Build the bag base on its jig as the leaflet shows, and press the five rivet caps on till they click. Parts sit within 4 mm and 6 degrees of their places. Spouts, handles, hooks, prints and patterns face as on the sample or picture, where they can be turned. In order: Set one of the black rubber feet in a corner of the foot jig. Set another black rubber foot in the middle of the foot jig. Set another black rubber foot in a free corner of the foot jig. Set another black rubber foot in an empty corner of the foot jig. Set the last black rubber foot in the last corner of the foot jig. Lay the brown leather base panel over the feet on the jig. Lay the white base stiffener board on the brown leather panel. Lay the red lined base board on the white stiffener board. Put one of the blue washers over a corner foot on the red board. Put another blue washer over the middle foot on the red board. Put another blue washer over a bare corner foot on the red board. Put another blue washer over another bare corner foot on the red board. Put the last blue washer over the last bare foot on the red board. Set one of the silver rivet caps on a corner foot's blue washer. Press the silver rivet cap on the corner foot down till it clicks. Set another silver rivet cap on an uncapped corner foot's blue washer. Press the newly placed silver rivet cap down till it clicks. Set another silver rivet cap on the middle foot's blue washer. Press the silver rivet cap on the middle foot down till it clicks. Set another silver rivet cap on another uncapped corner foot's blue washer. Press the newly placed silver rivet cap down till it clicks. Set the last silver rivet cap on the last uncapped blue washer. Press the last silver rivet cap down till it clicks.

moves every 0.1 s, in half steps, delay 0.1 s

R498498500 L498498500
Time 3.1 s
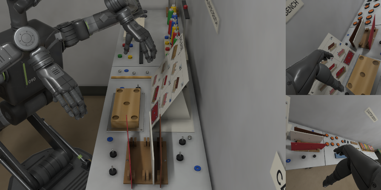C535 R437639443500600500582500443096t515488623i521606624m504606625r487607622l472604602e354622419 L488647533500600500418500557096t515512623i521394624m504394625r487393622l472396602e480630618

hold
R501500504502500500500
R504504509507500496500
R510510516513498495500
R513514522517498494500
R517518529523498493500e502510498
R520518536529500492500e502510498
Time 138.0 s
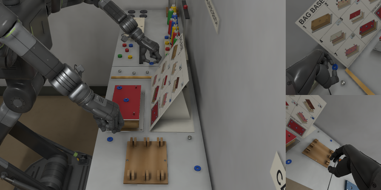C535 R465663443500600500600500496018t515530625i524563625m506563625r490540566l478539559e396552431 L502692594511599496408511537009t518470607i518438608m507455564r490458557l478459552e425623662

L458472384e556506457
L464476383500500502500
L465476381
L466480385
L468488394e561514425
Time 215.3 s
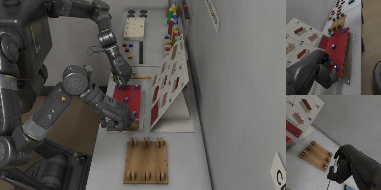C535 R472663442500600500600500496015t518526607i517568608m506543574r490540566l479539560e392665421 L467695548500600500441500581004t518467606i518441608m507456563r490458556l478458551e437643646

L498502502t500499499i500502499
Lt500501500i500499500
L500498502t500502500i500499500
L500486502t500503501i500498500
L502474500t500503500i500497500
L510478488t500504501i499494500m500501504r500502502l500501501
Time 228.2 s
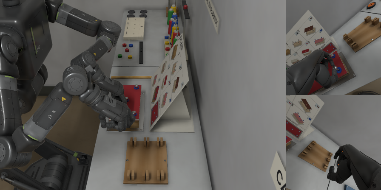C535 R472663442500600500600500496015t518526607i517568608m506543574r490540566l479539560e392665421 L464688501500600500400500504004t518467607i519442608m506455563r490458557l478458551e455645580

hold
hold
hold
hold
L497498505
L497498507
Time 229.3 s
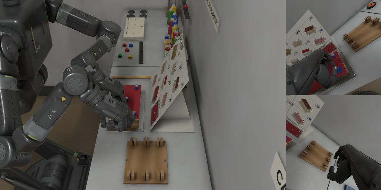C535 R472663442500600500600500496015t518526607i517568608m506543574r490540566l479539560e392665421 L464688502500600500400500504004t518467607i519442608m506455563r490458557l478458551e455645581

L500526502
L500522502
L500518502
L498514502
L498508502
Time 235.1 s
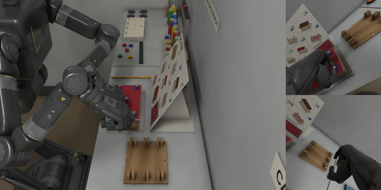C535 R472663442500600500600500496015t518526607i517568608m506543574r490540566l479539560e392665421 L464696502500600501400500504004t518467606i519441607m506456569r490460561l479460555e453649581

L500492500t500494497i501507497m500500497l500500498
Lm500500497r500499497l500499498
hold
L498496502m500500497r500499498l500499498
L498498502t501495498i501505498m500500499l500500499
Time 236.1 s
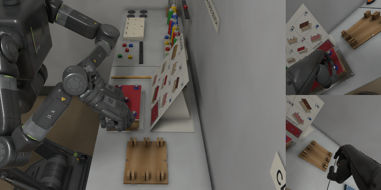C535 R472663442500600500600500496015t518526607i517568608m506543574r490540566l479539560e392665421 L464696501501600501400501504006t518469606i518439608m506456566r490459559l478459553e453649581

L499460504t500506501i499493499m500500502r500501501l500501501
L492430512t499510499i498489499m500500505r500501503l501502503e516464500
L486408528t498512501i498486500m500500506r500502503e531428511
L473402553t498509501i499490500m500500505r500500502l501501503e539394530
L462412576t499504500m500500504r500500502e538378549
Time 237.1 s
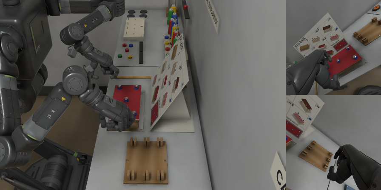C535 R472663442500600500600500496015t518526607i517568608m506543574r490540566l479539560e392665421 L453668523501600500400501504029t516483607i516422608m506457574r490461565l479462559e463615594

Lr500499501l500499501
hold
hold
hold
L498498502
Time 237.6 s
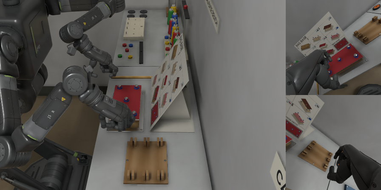C535 R472663442500600500600500496015t518526607i517568608m506543574r490540566l479539560e392665421 L452667524500600501400500504029t516483607i516422608m506457574r490460566l479461560e462610595

hold
hold
hold
hold
hold
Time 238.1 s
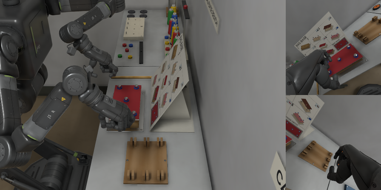C535 R472663442500600500600500496015t518526607i517568608m506543574r490540566l479539560e392665421 L452667524500600501400500504029t516483607i516422608m506457574r490460566l479461560e462610595

done
